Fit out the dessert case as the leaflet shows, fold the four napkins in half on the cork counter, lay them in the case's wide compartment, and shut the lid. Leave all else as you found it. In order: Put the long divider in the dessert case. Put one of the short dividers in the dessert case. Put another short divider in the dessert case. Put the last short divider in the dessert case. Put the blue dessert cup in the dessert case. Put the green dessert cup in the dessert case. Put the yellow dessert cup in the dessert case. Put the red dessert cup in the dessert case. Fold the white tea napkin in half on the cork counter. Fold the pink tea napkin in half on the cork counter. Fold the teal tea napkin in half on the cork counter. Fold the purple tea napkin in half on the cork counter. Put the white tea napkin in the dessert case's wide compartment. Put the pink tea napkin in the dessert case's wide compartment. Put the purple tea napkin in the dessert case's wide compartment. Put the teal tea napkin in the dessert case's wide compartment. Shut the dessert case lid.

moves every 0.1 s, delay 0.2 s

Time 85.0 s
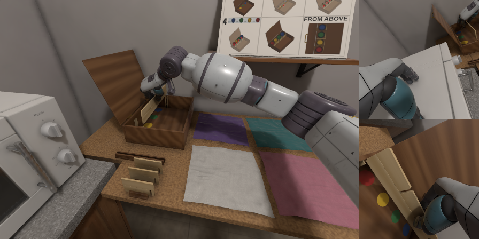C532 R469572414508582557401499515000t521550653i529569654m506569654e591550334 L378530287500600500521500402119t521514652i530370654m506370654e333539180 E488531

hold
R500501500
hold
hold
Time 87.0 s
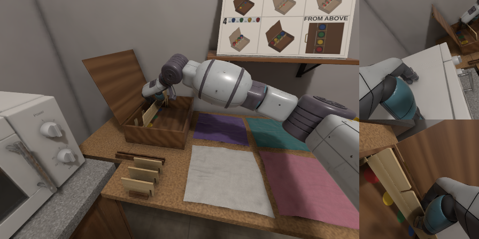C532 R469578414507582556401499515000t521550653i529569654m506569654e592552334 L378530287500600500521500402119t521514652i530370654m506370654e333539180 E488531

R501505500
hold
R500501500
hold
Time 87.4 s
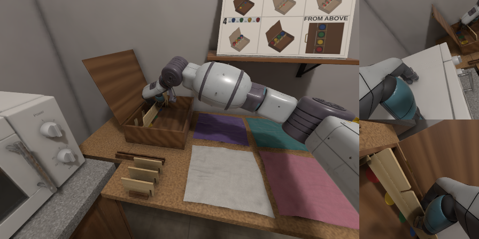C532 R470580414507582556401499515000t521550653i529569654m506569654e592553333 L378530287500600500521500402119t521514652i530370654m506370654e333539180 E488531

hold
hold
R500502500
R500505500
R500507500
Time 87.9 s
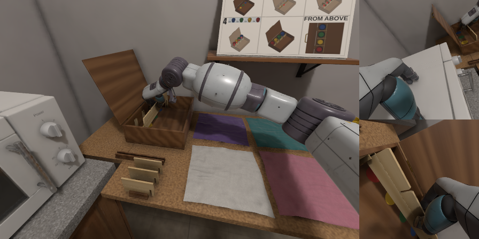C532 R470580414507582556401499515000t521550653i529569654m506569654e592553333 L378530287500600500521500402119t521514652i530370654m506370654e333539180 E488531

R500506500
R500505500
R500505500
R500506500
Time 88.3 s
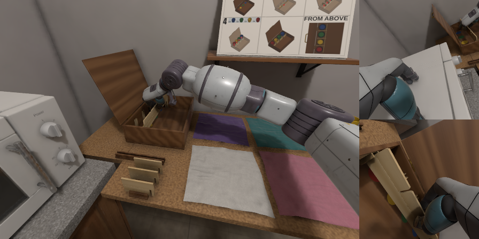C532 R469583414507582556401499515000t521550653i529569654m506569654e592555333 L378530287500600500521500402119t521514652i530370654m506370654e333539180 E488531

R500507500
R500506500
R500506500
R500506500
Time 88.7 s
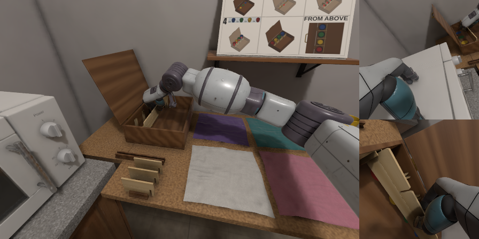C532 R469585414507582556401499515000t521550653i529569654m506569654e592556333 L378530287500600500521500402119t521514652i530370654m506370654e333539180 E488531

R501507500
R501506500
R500506501
R500506501
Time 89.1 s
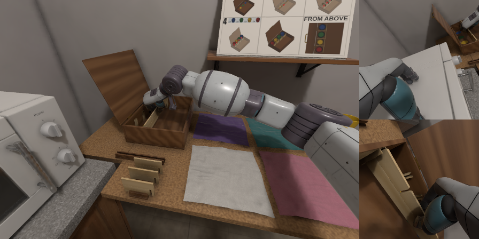C532 R469587414507582556401499515000t521550653i529569654m506569654e592557333 L378530287500600500521500402119t521514652i530370654m506370654e333539180 E488531

R500506501
R501506501
R500507501
R500507501t502518493i501487495m499495498
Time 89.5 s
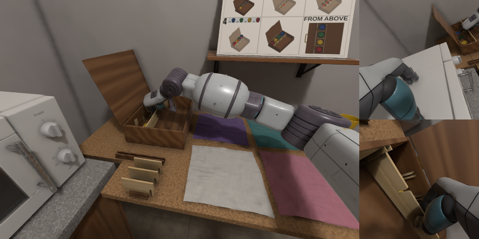C532 R469590414507582556401499515000t522550653i529569654m507569653e592559333 L378530287500600500521500402119t521514652i530370654m506370654e333539180 E488531

R500507502e502500499
R501506501
R501505501i499488496
R500504500
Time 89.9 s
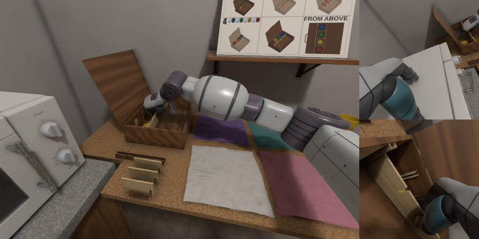C532 R469593414507582556401499515000t522550653i531569655m505569654e593560333 L378530287500600500521500402119t521514652i530370654m506370654e333539180 E488531

R500504500
R500503500
R500503500
R500502500
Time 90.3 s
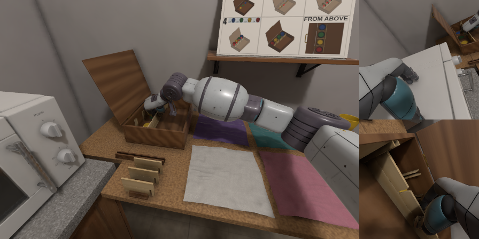C532 R470594414507582556401499515000t523550653i531569655m505569654e593560332 L378530287500600500521500402119t521514652i530370654m506370654e333539180 E488531

R500503500t500517494i499488495m501495498
R500503500
R500504500
R500505500
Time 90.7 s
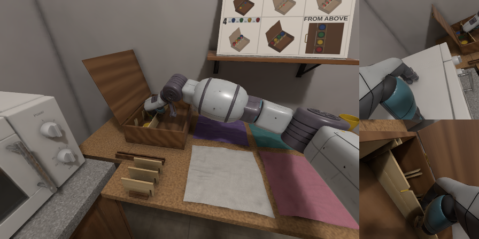C532 R470595414507582556401499515000t522550653i531569655m505569654e593561332 L378530287500600500521500402119t521514652i530370654m506370654e333539180 E488531

R500500500
hold
hold
hold
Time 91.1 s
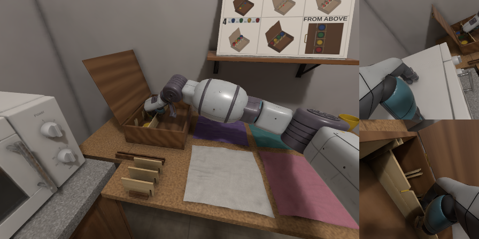C532 R469596414507582556401499515000t522550653i531569655m506569654e593561332 L377530287500600500521500402119t521514652i530370654m506370654e333539180 E488531

hold
hold
Rt501512496i499491497m500496498
Rt500504499i500497499m500499499
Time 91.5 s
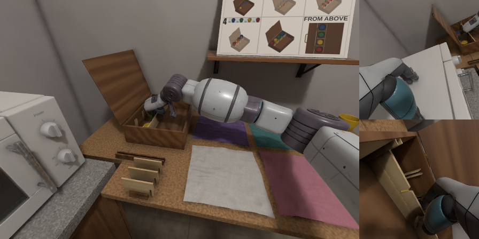C532 R469595414507582556401499515000t522549653i530569655m505570654e593561332 L378530287500600500521500402119t521514652i530370654m506370654e333539180 E488531

Rt500499500i500501500m500501500
hold
Rt500499500i500501500m500501500
Ri500501500m500501500
Rt500497500i500503500m500504500
Rt500491499i500507499m500507500
Rt500490499i500507499m500507500
